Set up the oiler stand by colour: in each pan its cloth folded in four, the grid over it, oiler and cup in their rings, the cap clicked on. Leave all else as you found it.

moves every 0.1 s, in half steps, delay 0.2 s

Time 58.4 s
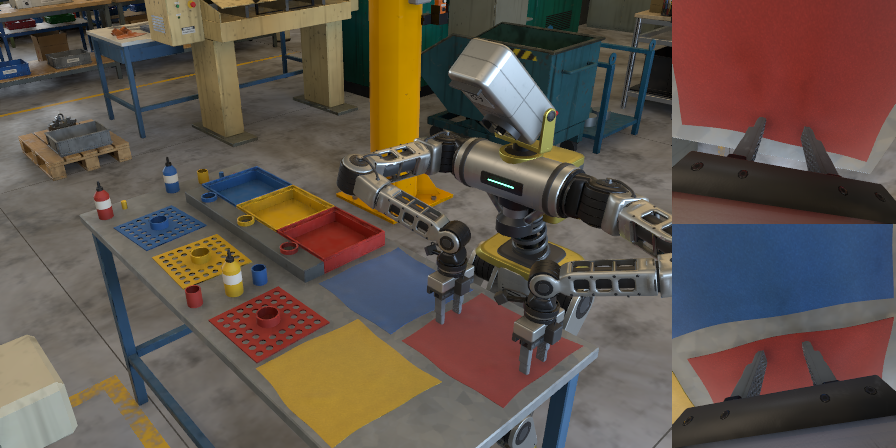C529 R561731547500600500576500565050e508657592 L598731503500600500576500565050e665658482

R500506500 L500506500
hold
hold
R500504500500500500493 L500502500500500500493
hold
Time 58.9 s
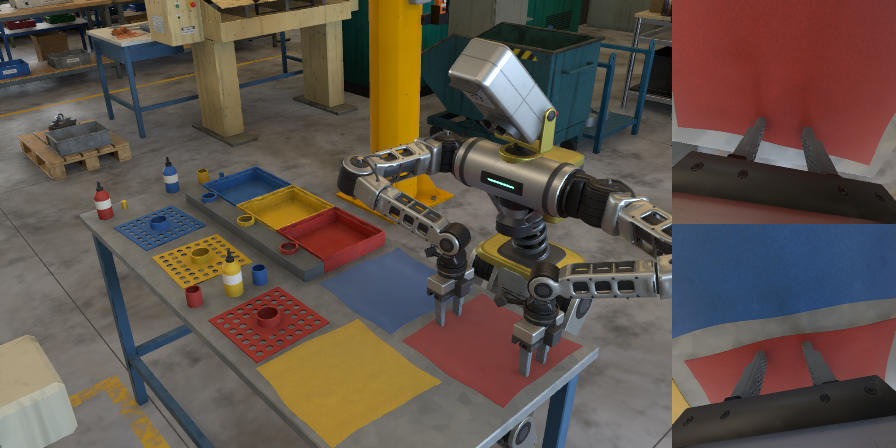C529 R561732547500600500576500565050e508657592 L598732503500600500576500565050e665659482

hold
hold
R498504500500500500496 L500502500500500500496
hold
hold
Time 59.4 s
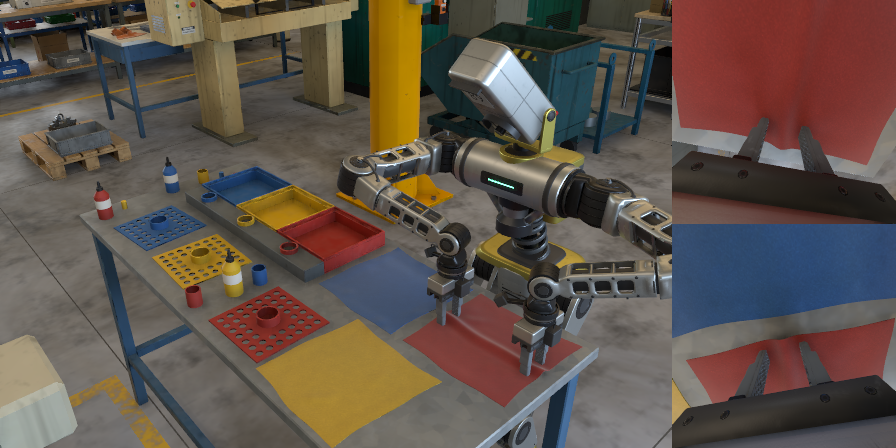C529 R561732547500600500576500565039e508657592 L598732503500600500576500565039e665659482

hold
R500504502500500500494 L500502500500500500495
hold
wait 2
R498504500502500500496 L500502500500500500495
hold
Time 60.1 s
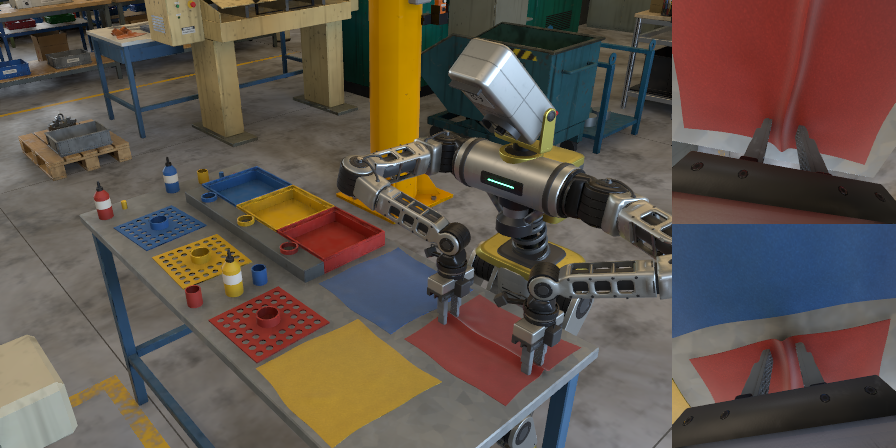C529 R561732547500600499576501565033e507657592 L598732503500600500576500565034e665659482

hold
hold
R500504502500500500495 L500502500500500500494
hold
hold
hold
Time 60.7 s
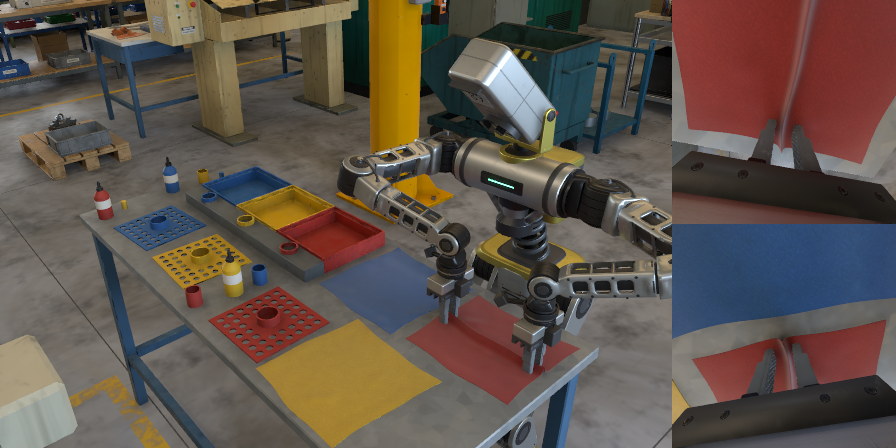C529 R561732547500600500576500565024e507657592 L598732503500600500576500565023e665659482

R500504500500500500494 L500502500500500500495
hold
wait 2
R500504502500500500496 L500502498502500500496
hold
hold
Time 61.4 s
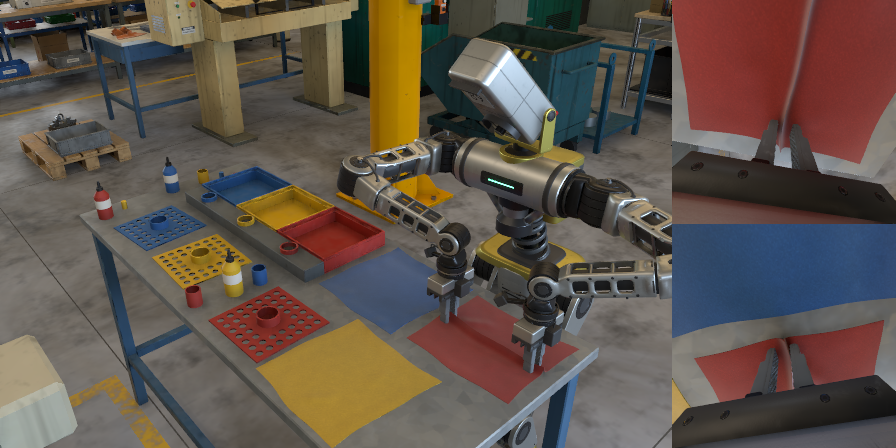C529 R561732547500600500576500565014e508657592 L598732503500600500576500565015e665659482

R498504500
R498504500502500500494 L502502500500500500494
hold
hold
hold
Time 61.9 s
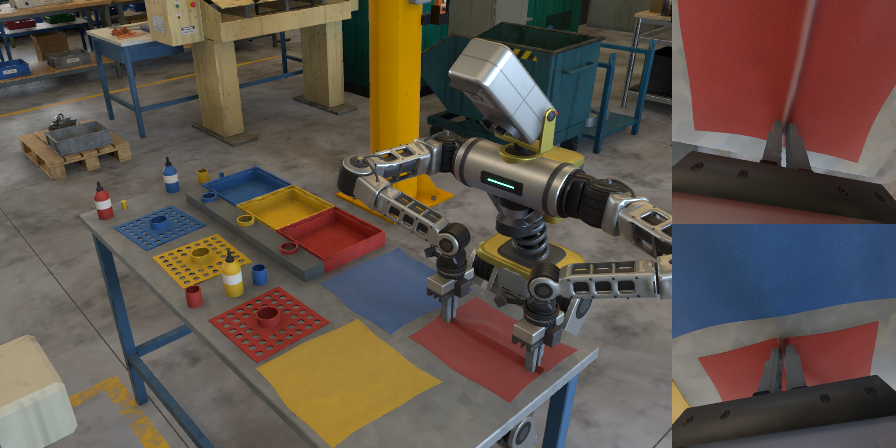C529 R561732547500600500576500565007e508657592 L598732503500600500576500565007e665659482

R500504502500500500495 L500502500500500500495
hold
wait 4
R498496500 L500494500
R498486500 L500484500
R500472502 L500470500
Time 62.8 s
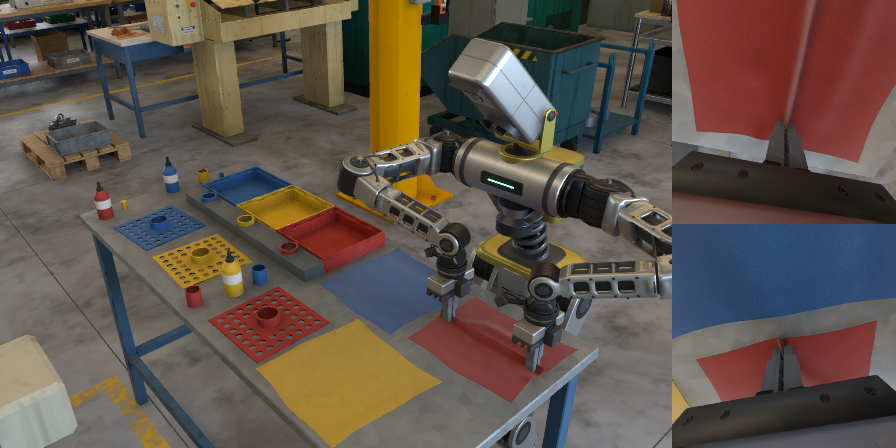C529 R561732547500600500576500565002e507657592 L598732503500600500576500565003e665659482

R502462502 L502462502
R502456500 L502458502
R502456502 L502456502e503480504
R503454504 L502454502e503482504
R503454504 L502454502e507484505
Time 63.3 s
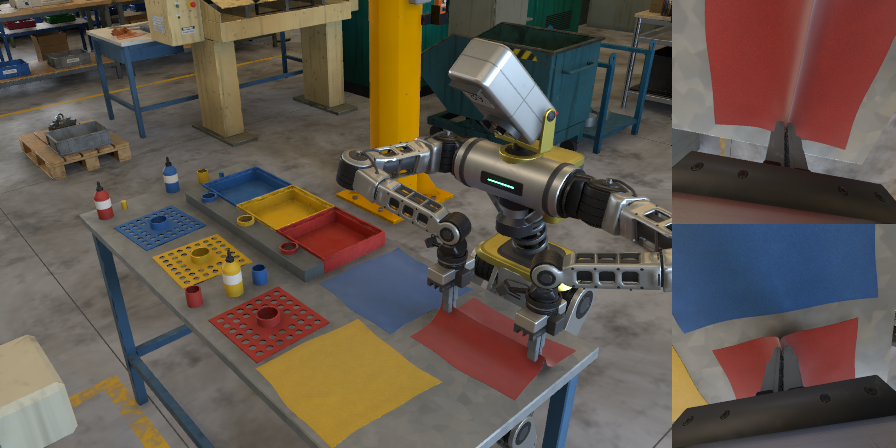C529 R561723547500600500576500565002e507651593 L599723503500600500576500565003e667655483

R505454503 L505456503e505490505
R505454505 L507454505
R507454505 L507454505
R507456505 L507456505
R507458505 L507458505
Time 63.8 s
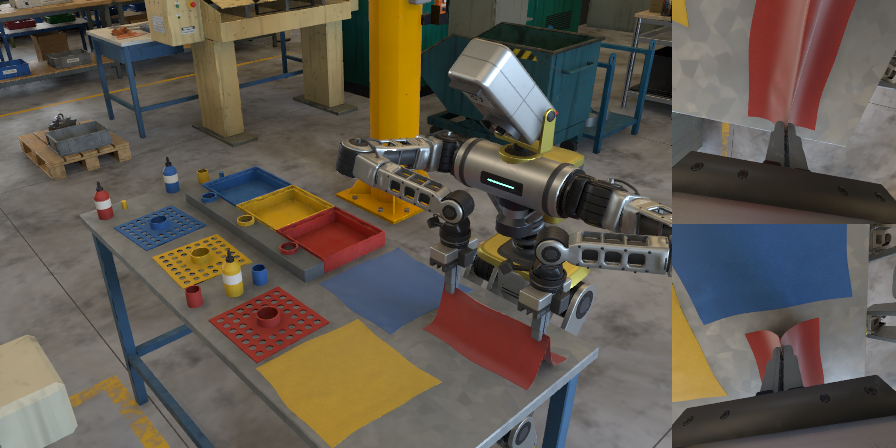C529 R562710548500600500576500565002e507645595 L600710504499600500576500565003e670652484

R505460507 L507460505
R505466505 L505466505
R505472503 L505472503
R505478503 L503480504
R505484503 L502484502
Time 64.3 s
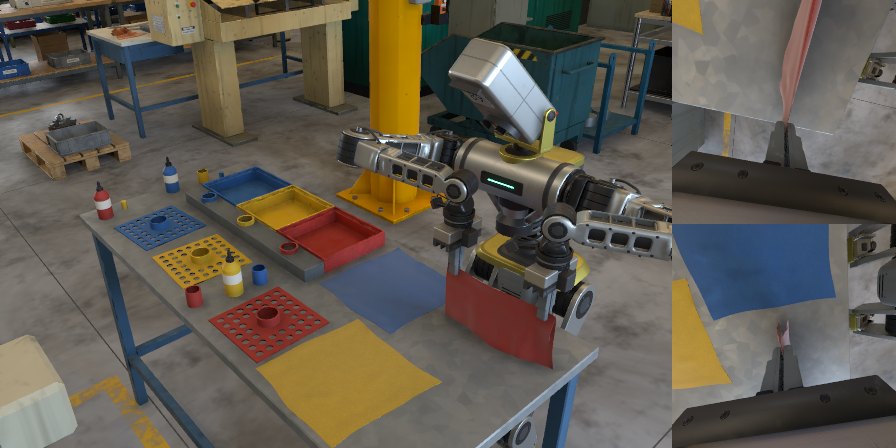C529 R564699550500600500576500565002e508640596 L602699506499600500576500565003e671650485

hold
hold
hold
hold
hold
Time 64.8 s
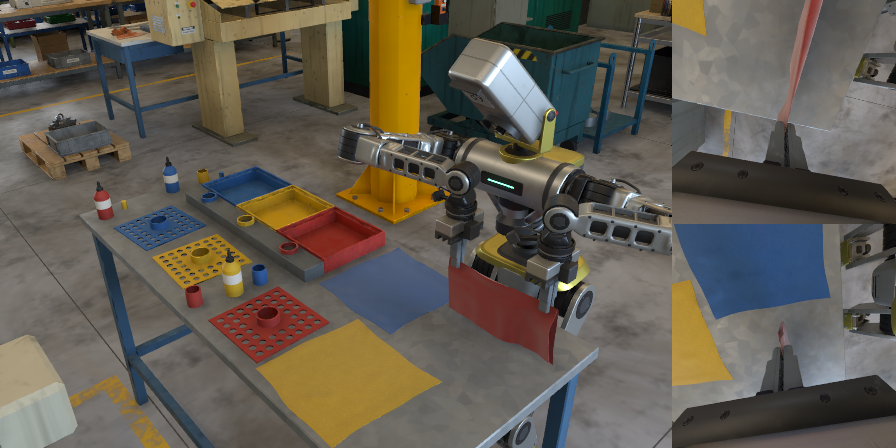C529 R564697550500600500576500565002e509639596 L602697506500600500576500565003e671649485

hold
hold
hold
hold
hold
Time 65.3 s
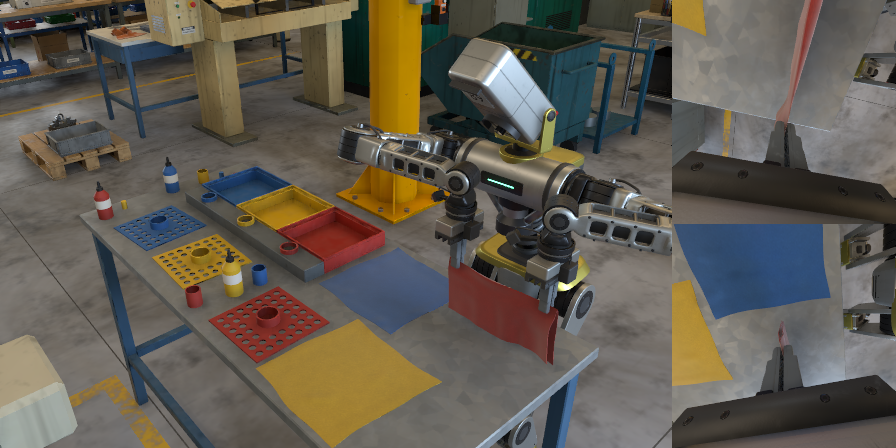C529 R564697550500600500576500565002e508639596 L602697506500600500576500565003e671649485

hold
hold
hold
hold
hold
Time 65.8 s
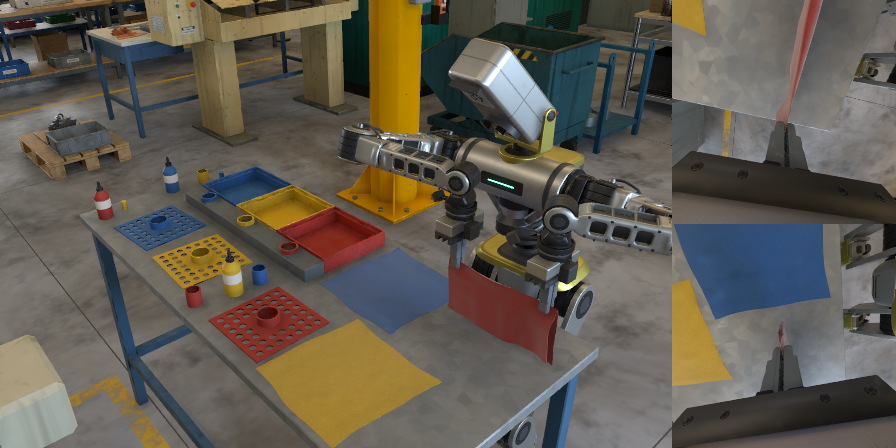C529 R564697550500600500576500565002e508639596 L602697506500600500576500565003e671649485

R493504495 L495506497
R488512490 L491512491
R482520487 L483518484
R479524485 L479522481
R477526481e496510501 L477526479
R475528480 L476528477
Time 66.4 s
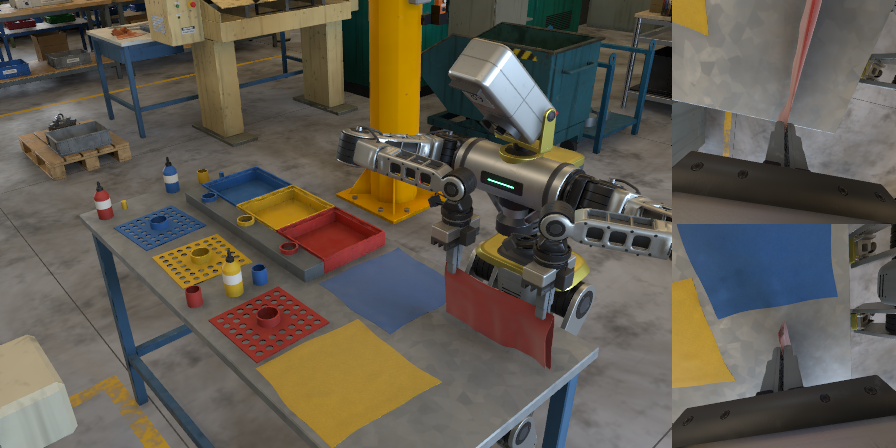C529 R561701547500600500576500565002e508641596 L599700503500600500576500565003e668650484

R474530478 L476530477500500498500
R472530478504500497500 L474530478501500496500e474494492
R475530480507500493500 L474530478505500493500
R475530480508500489500 L474528478509498491500
R475530480510500488500 L476530477510500488500
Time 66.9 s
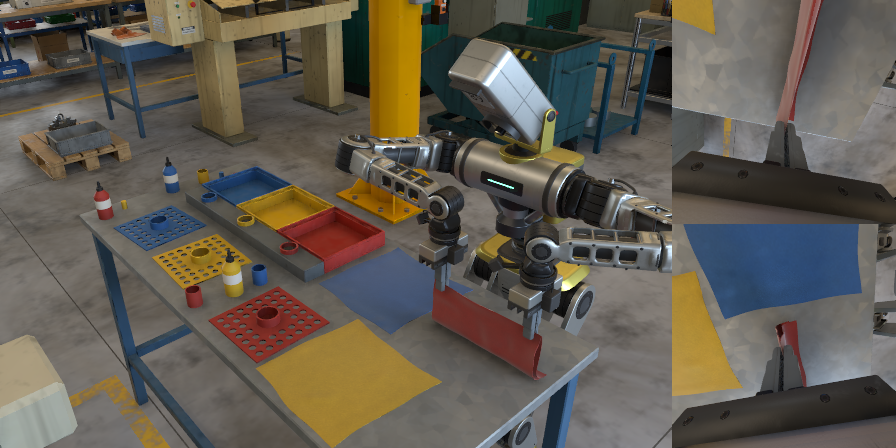C529 R554709541503600503576496565002e507647596 L592709497503600502576496565003e661650482

R475530480510500488500 L476530477510500488500
R475530480510500488500 L476530477510500488500
R475530480510500488500 L474530478510500488500
R475532480510500488500 L475530480510500488500
R475532480510500488500 L477530479508500489500
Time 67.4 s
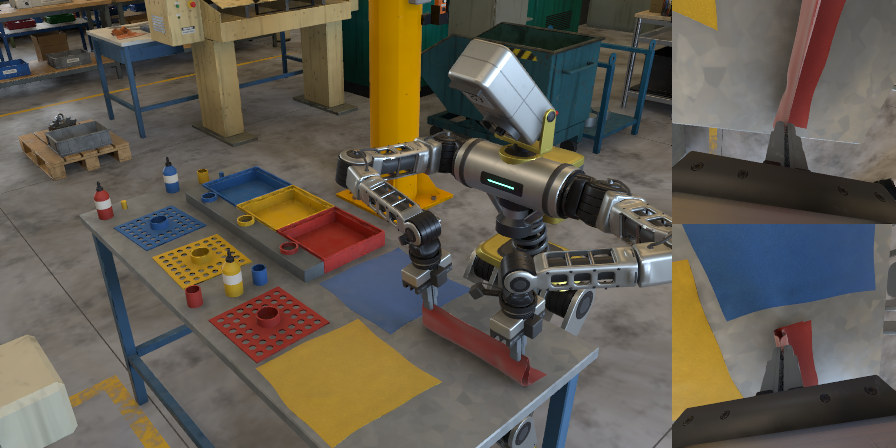C529 R547717536515598512575481564002e507655593 L585717491514598513574481564002e648651479

R475530480510500488500 L476530477508500489500
R475530480510500488500 L476530477510500486500
R475530480510500488500 L477530479510500488500
R475526480509500491500 L479528481508500489500
R479522485507500493500 L481522483507500491500
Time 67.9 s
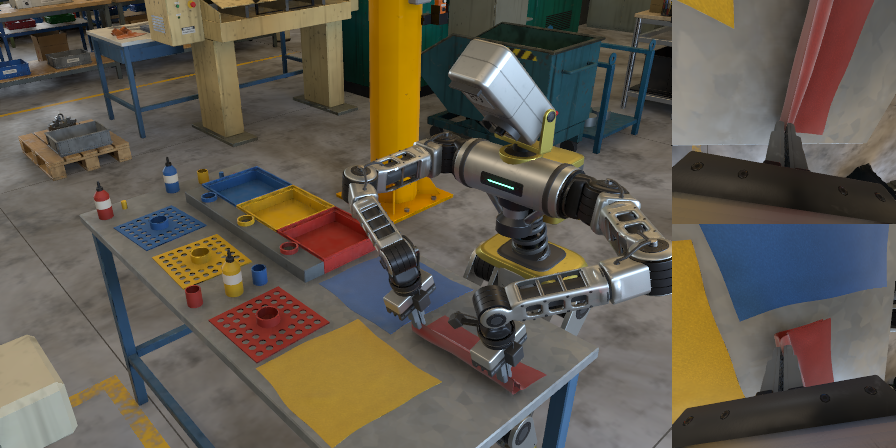C529 R540725530526594522571466561002e511664588 L578725485525594523571466561002e634656479

R484518488507500493500 L483518484505500493500
R488514490505500495500 L488514490503500495500
R491510493504500497500 L493510491503502495500
hold
R498502500
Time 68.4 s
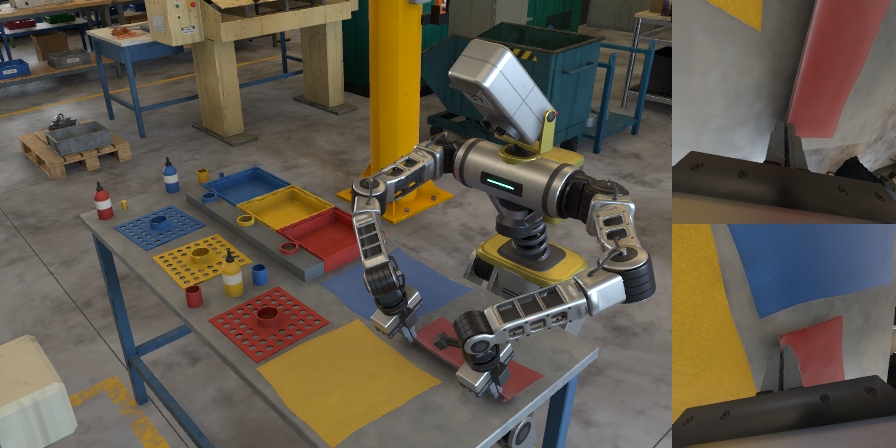C529 R536730526532591527569458559002e516668583 L574730482532591528569458559002e624660481

hold
hold
R500500500500500500513 L500500498500500500514
R500498500
L500498500
R500498500
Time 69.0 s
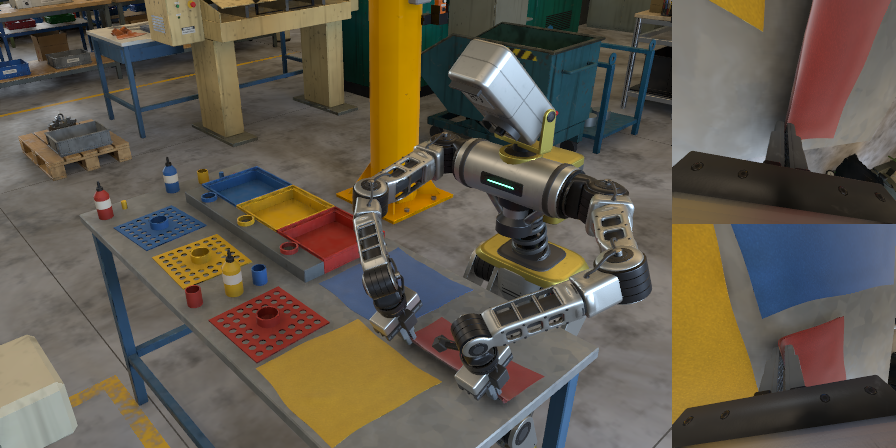C529 R536730526532591527569458559015e516669583 L574730481532591528569458559016e624660481

R500498498
R495494495 L495494497
R491488493500500500503 L491488493
R488482490 L486482490
R486476488500500500503 L486476488500500500503
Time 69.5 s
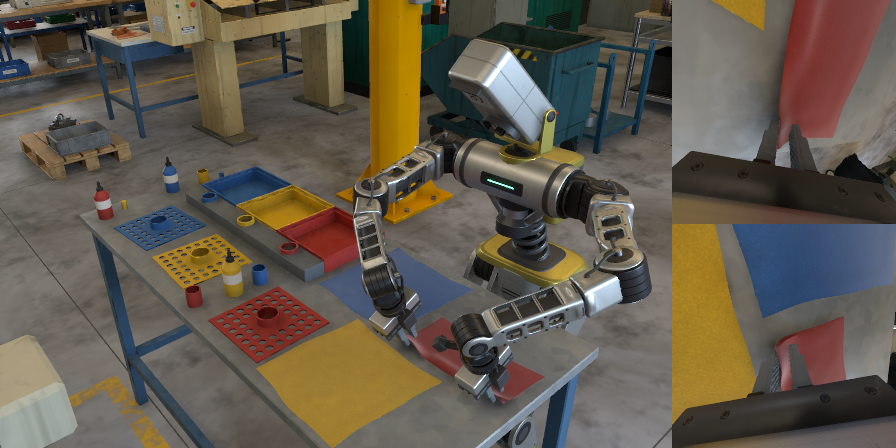C529 R535729526532591527569458559015e516668582 L573729481532591528569458559016e623659481

R486470488 L486470490
R490466489500498500503 L490466489498500500505
R499462492496484501500 L504464485495500505500
R503462495492472501500 L517462479491500509504
R508464497490466502500 L525462476490498512500e551468492
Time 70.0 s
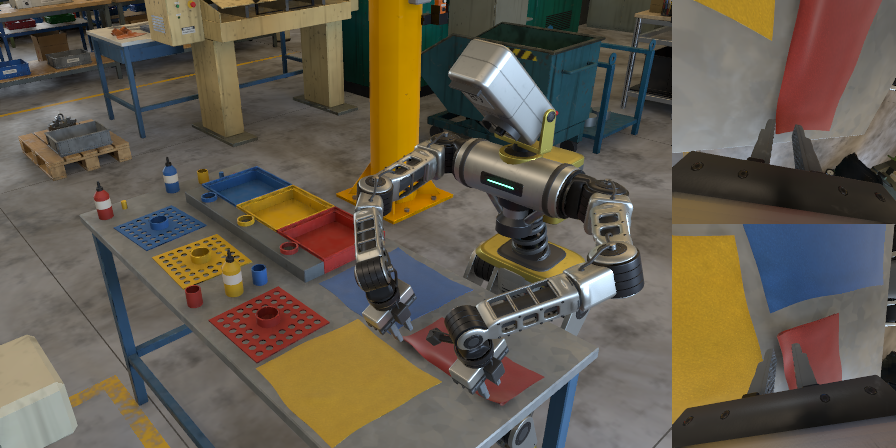C529 R532721523532591528568458560023e519664579 L570721478531591527569459559024e622656481

R509464494488466500505 L525464476488500514505
R513464494490466500500 L525466476490500514500
R517466493490466502500 L524466474490500512504
R523472490490466502500 L526468474490500512500
R525474492490466502505 L530470475490500512505
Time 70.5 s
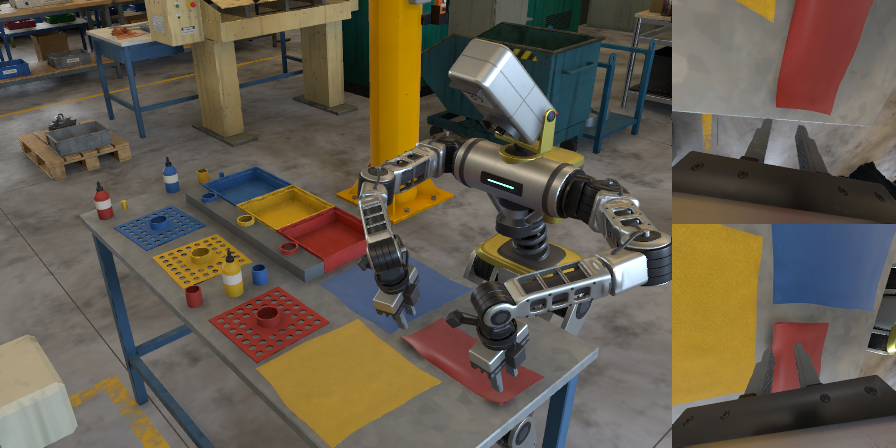C529 R535711521522594527545466582028e520657578 L577711471520596518573473563038e636649480

R529478491490466500500 L532472473490500512500
R533482491488466500500 L532476473490500512504
R535490490488466502500 L534480474490500512500
R537492490490466502505 L533482477490500512500
R537494490490466500500 L529486479491500509500
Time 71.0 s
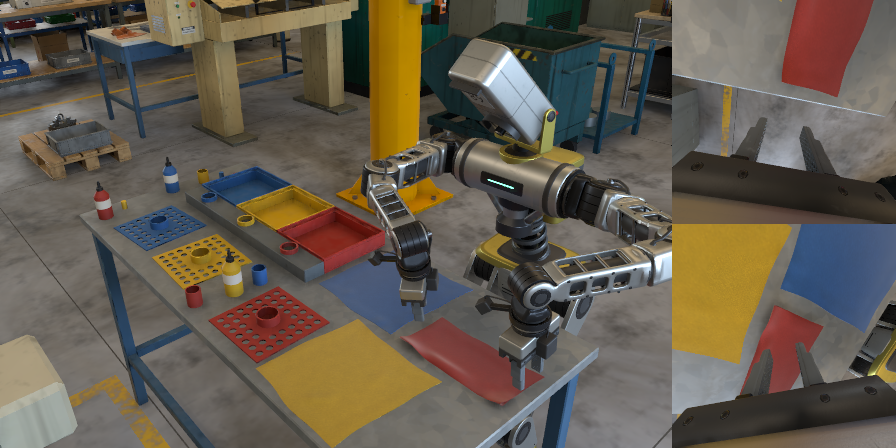C529 R542705519513597523516475596033e522653577 L585704464508599507575489565046e652648480

R535496488490468500503 L525490482493500507504
R537498490490468500500 L518492487495500505500
R539498490490466502500 L513494490497500505500
R537498490488466502500
R537500490488466500504
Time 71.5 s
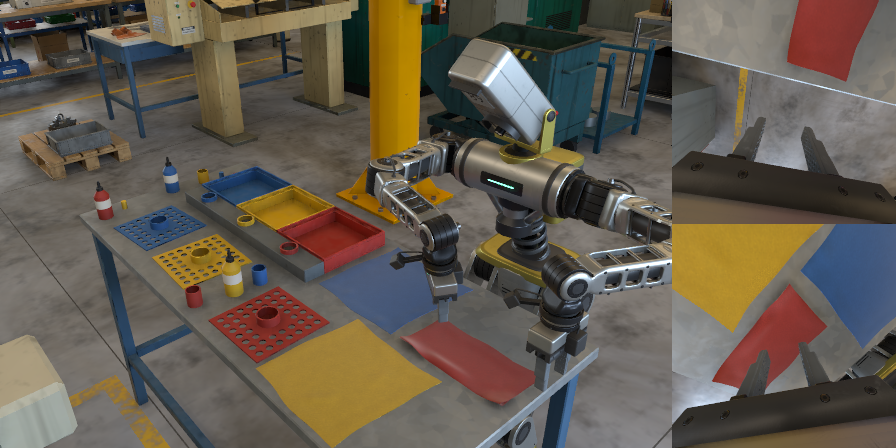C529 R553704516506599516484485598041e525652575 L592700459501600500576499565050e661649482

R535502490490466500500
R535506490490466500503
R533512493490468502500
R527518494490470502500
R517522495492474501500
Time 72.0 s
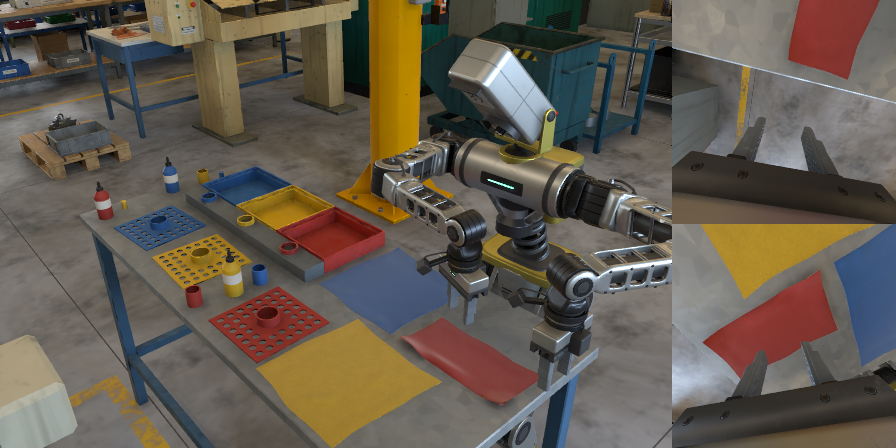C529 R562705513501600507454495588048e528652573 L592700459500600500576500565050e661649482

R510522496494478499500
R502516500496484499500
R500512500496490501503
R500508500498494500500
hold
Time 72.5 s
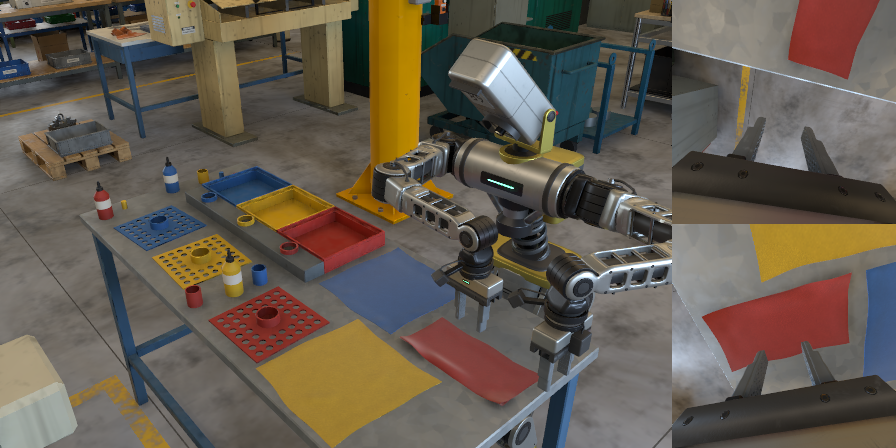C529 R566710513500600501436500577048e527654573 L592700459500600500576500565050e661649482

hold
hold
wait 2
R499524496
R497550494500500500504
R497564494
